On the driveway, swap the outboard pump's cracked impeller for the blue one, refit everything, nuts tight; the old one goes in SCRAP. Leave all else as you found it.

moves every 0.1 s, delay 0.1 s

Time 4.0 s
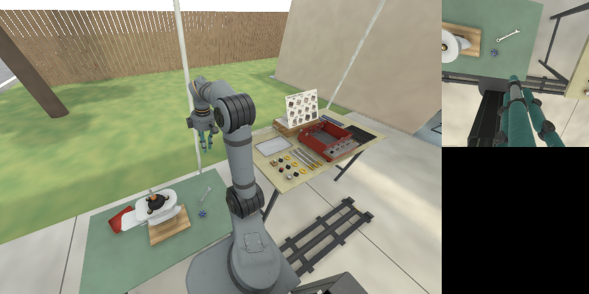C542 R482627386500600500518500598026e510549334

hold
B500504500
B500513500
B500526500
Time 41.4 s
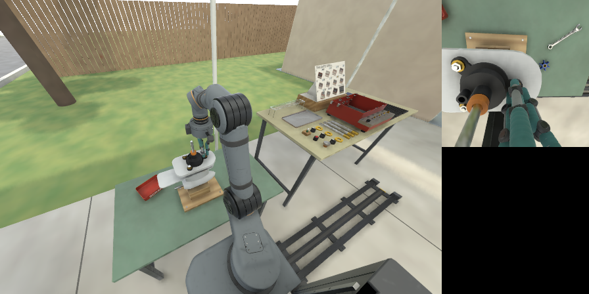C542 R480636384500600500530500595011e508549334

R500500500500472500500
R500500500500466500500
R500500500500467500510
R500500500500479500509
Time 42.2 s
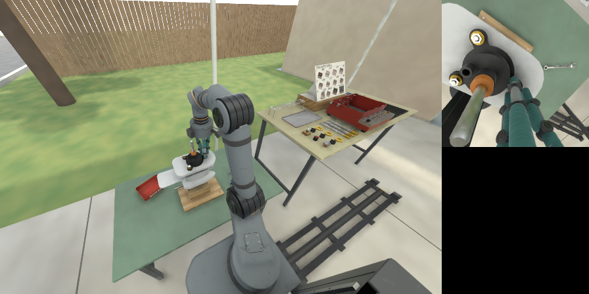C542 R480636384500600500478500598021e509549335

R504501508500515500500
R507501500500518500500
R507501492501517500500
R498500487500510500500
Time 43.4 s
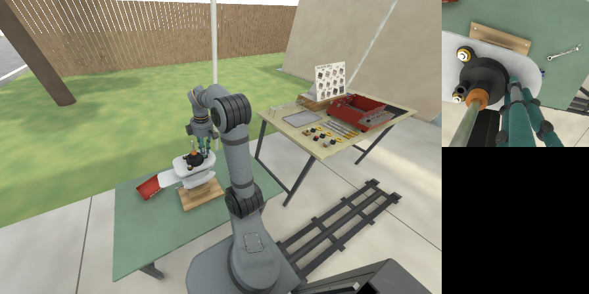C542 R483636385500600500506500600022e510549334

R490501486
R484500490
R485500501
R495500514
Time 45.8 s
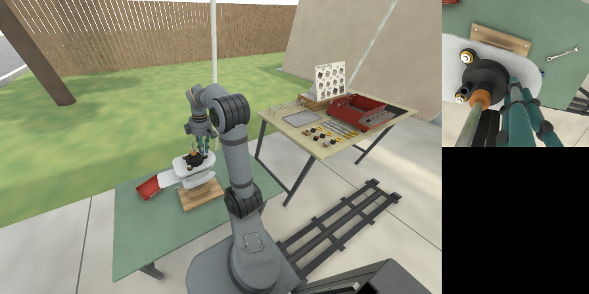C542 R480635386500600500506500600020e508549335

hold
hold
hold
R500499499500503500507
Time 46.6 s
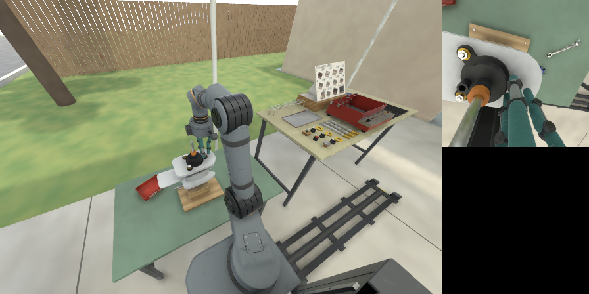C542 R480635384500600500514500599027e508549334

hold
R500503500
R500506500
R500507500
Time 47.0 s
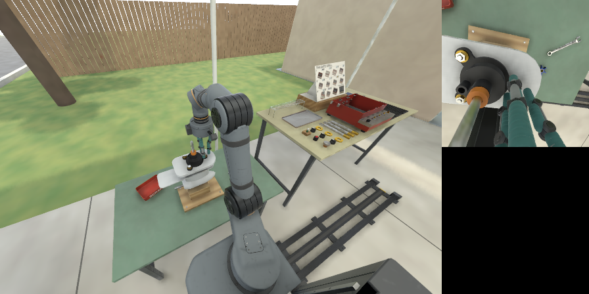C542 R480635385500600500516500599028e508549334

R500506500
R500504500
hold
hold
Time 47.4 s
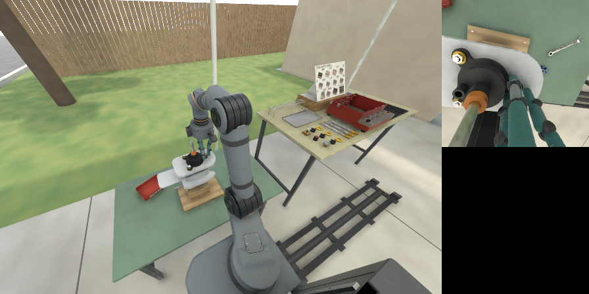C542 R480637384500600500516500599027e508549334

R500501500500500500483
hold
hold
hold
R500501501
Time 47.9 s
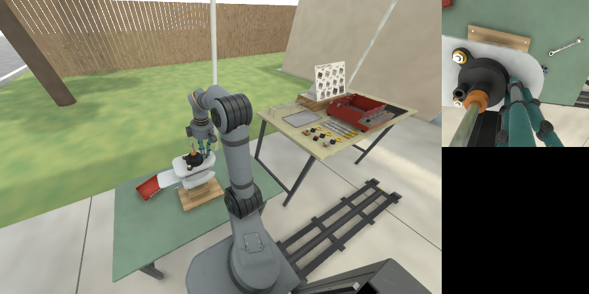C542 R480637384500600500516500599020e508549334

hold
hold
hold
hold
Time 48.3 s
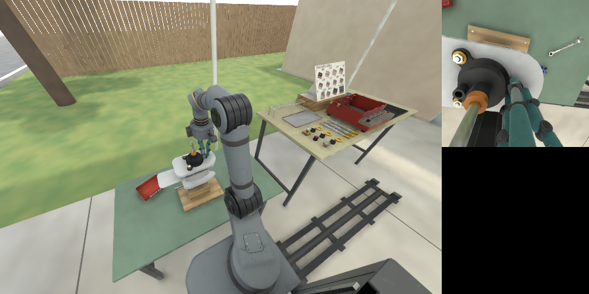C542 R480637384500600500516500599018e508549334

hold
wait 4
R500499500500497500500
R500497500500494500500
R500496500500493500500
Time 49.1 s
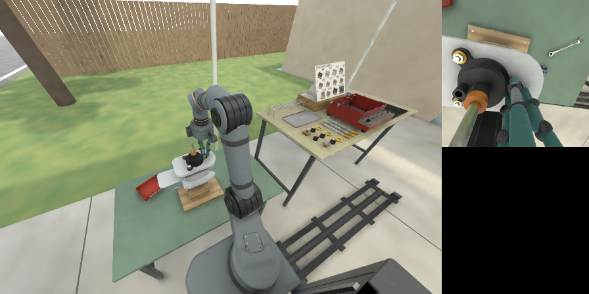C542 R480637384500600500513500599018e508549334

R500496500500492500500
R500497500500486500500
R500497500500481500500
R500497500501486500500
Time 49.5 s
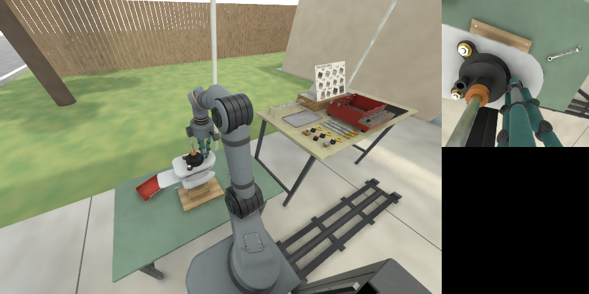C542 R481636384500600500491500600018e509549334

hold
hold
R500497500500498500500
R500497500500496500500
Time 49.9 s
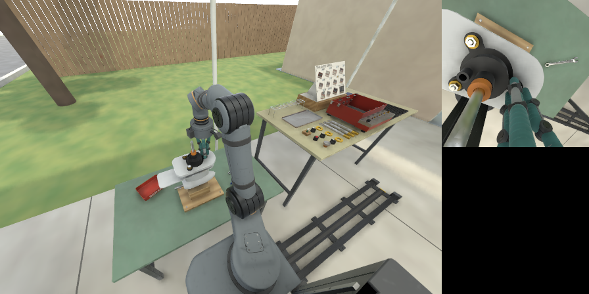C542 R481636384500600500487500599018e509549334

R500497500500496500500
R500497500500496500500
R500497500501497500500
hold
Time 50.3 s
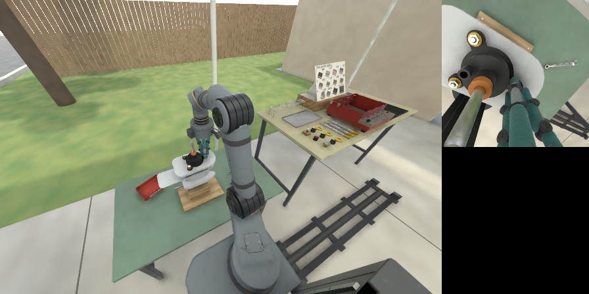C542 R481636384500600500480500598018e509549334

hold
R500497500500498500500
R500497500500496500500
R500497500500496500500
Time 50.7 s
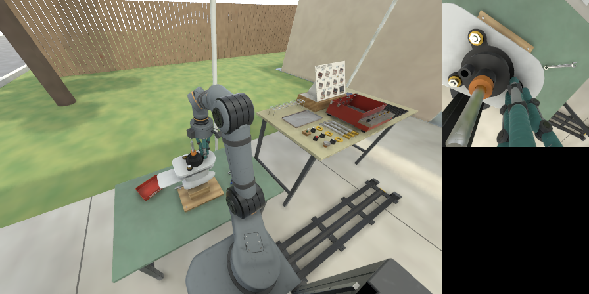C542 R481636384500600500478500598018e509549334

R500497500501496500500
R500499500
hold
hold
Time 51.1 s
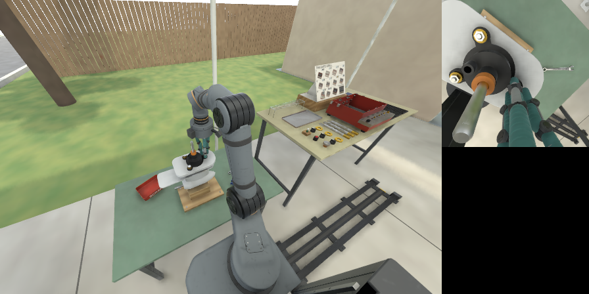C542 R480636384500600500473499596018e509549334

hold
R500496500500501500500
R501493501500504500500
R507491503500509500500
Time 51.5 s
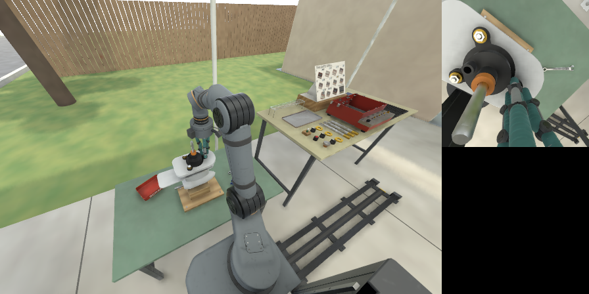C542 R480635384500600500475500597018e509549334

R513491507500513500500
R517499508499515500500
R517509508500515500500
R510515505500513500500
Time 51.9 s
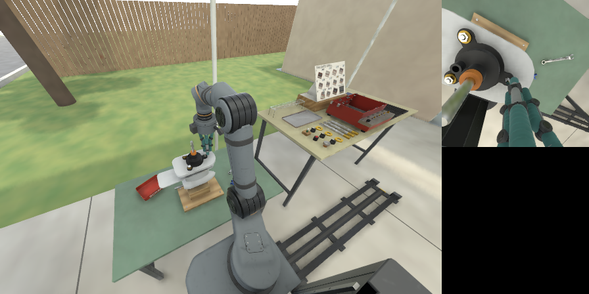C542 R486633387500600500494500600018e512549335

R504515502500509500500
R500511501500505499500
R499507500500502500510
R500504500
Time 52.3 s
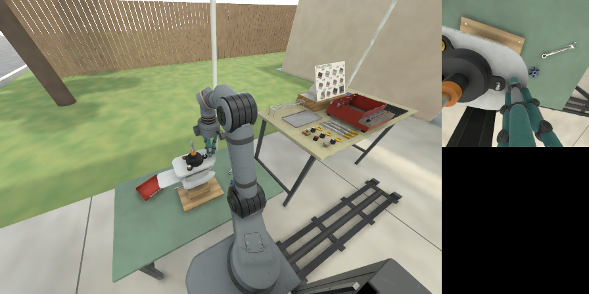C542 R488639388500600500506500600018e511550337

hold
hold
hold
hold
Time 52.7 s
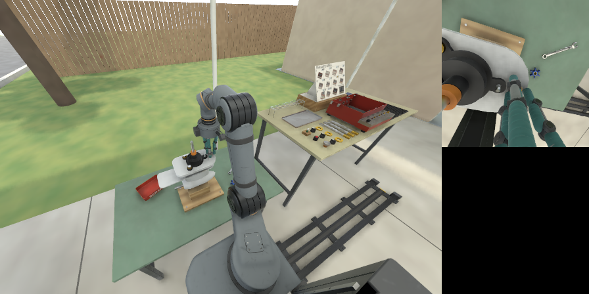C542 R488639388500600500506500600027e512550337

R501496500500499499500
R499489500
R492479502501497500500
R482474505500496500491
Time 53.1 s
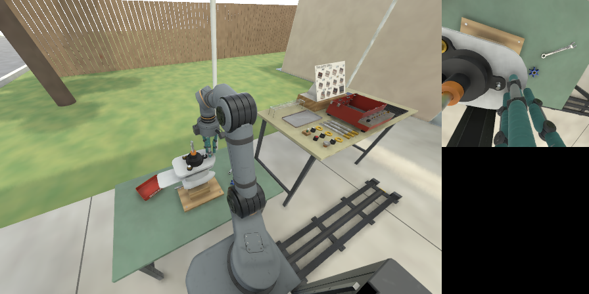C542 R485632389500600500503500600028e511549336

R468483509500496500500
R456495512500496500500
R449500508500495500500
R450501499500495500500
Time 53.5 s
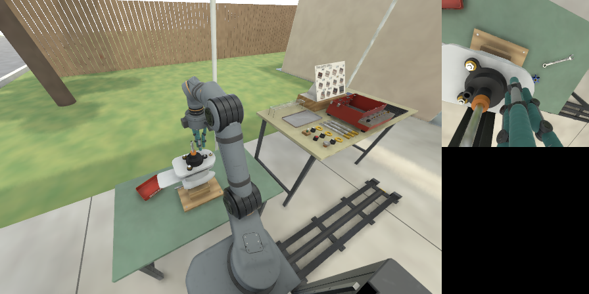C542 R466630392500600499497501600019e500554342

R457501484500495500500
R468502474
R481507477501503501500
R492513486500509501500
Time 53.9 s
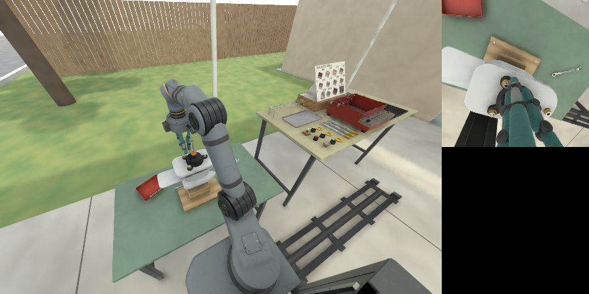C542 R454632384500600500498500600019e492554339

R498514494500510501500
R500511499500508500500
R500505500500504500500
hold
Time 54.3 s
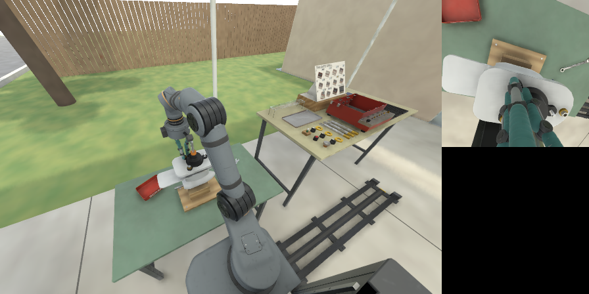C542 R454636383500600500507500600019e491554338

hold
R501500500500500500481
R500500500
hold
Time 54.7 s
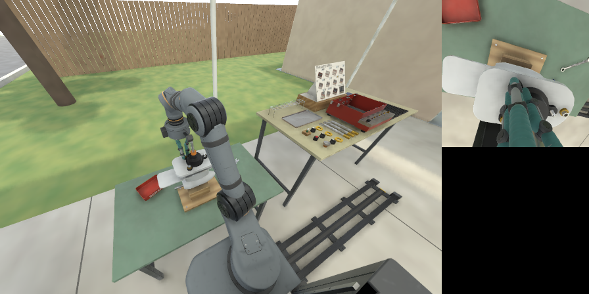C542 R454636383500600500507500600013e491554338

hold
hold
hold
hold
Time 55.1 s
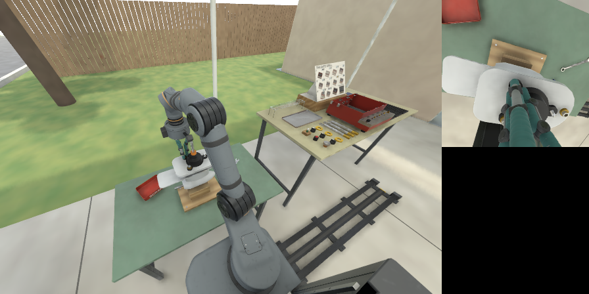C542 R454636383500600500507500600012e491554338

hold
hold
hold
R500500500500485500500
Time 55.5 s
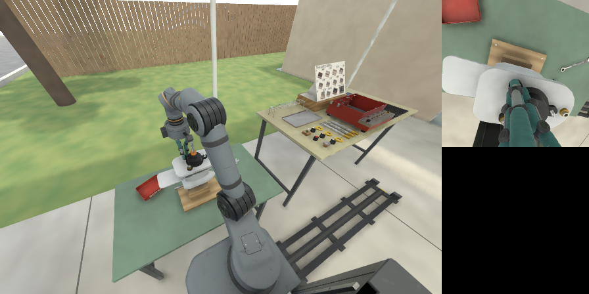C542 R454636383500600500507500600011e491554338

R500500500500470500500
R500500500500464500500
R500500500500467500500
R500500500500480500500
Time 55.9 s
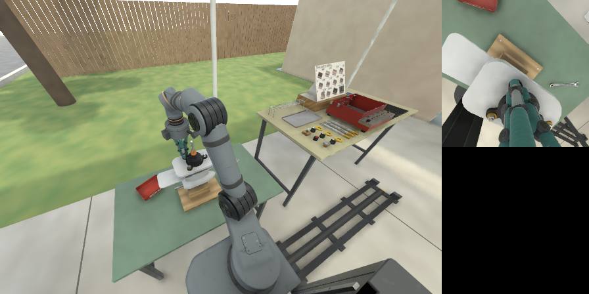C542 R454636383500600500460500592011e492554338

R500500500500493500500
hold
hold
R500500500500500500510
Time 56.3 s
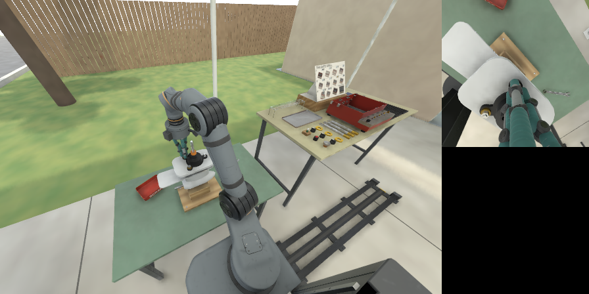C542 R454636383500600500455500589011e492554339

R500500500500500500509
hold
hold
R499500499500501500500
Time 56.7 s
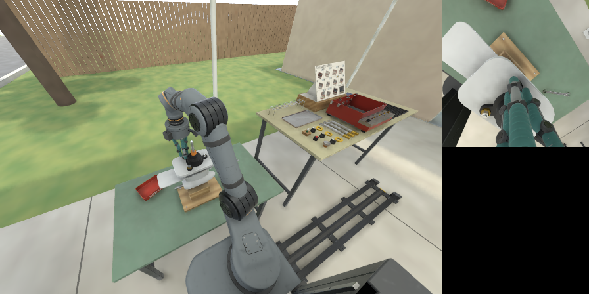C542 R454636383500600500455500589021e492554339

R495500497500508500500
R492499497500515500500
R496499505500518500500
R500499511500517501500
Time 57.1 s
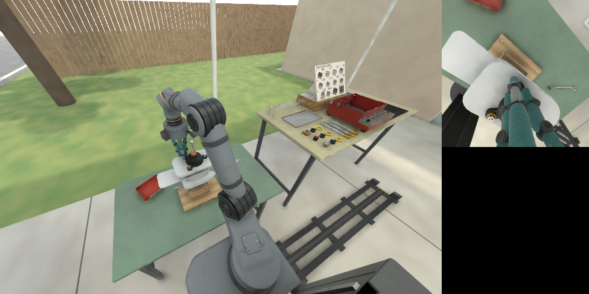C542 R452636383500600500472500596021e491554339

R510500508500511500500
R517500501
R513500493
R499500485
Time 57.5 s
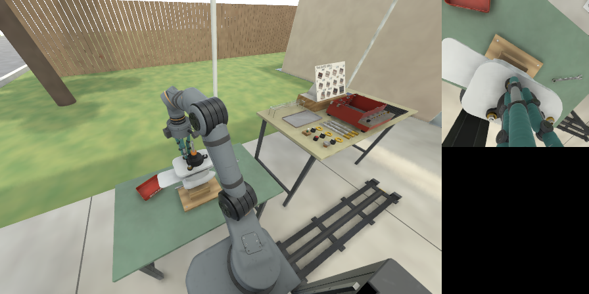C542 R456636383500600501481499598021e494553337

R490500487
R487500496
R491500511
R496500517
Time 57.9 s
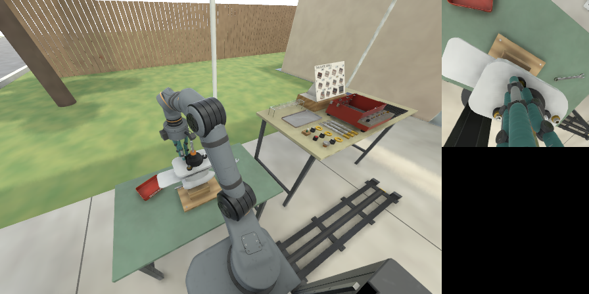C542 R452636383501600500482500598020e490554338

R508501509
R518500501
R514500493
R500500486
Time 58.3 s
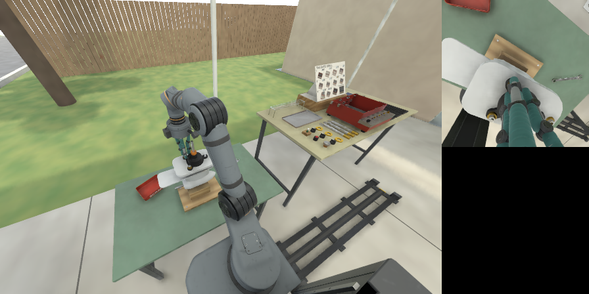C542 R456636383500600501481499598021e493553337

R490500487
R486500495
R491500510
R496500516
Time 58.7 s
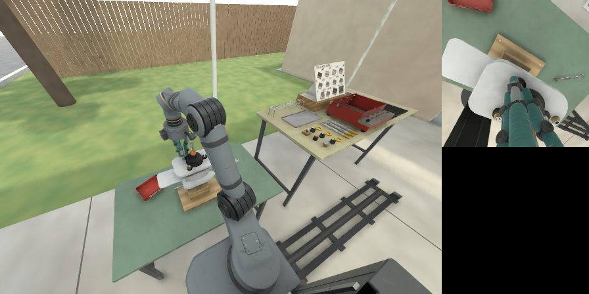C542 R452636383501600500482500598021e490554338

R509501508
R518500501
R514500493
R500500485
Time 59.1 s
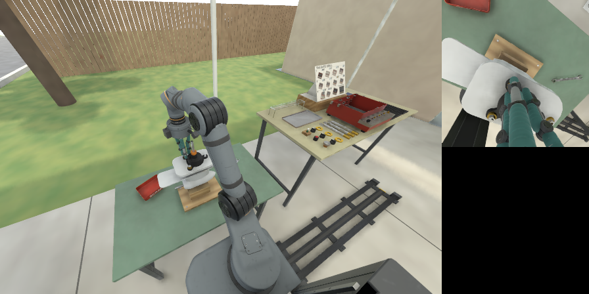C542 R456636383500600501481499598021e493553337

R491500486
R487500495
R491500511
R495500518
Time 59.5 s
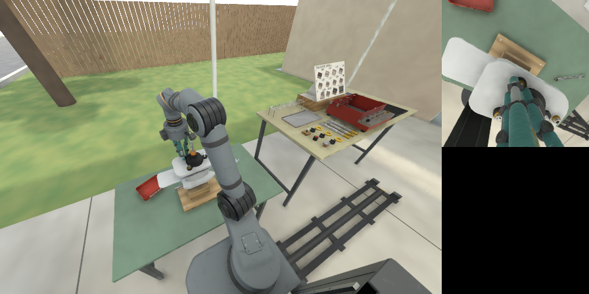C542 R452636383501600500482500598021e490554338

R507501509
R518500502
R516500494
R502500486
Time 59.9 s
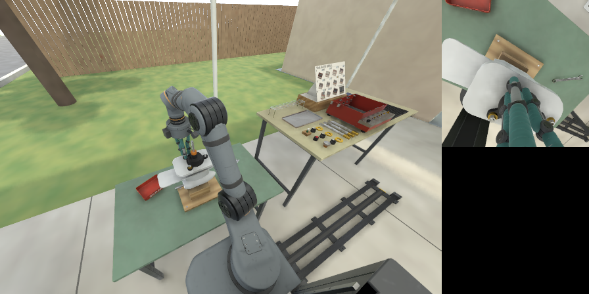C542 R456636383500600501481499598021e493553337

R491500486
R485500492
R491500509
R496500516
